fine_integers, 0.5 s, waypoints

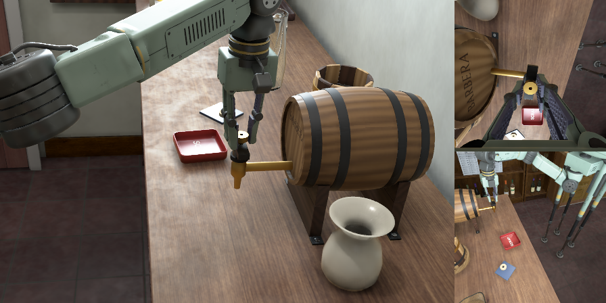R 787 -149 171, 0 1 -100, -99 16 0, 24. Camera 387 -866 637, 39 76 -52, 90 -43 6
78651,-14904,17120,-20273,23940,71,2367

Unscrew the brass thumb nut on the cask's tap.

78639,-14991,17120,-29425,10961,58,1821
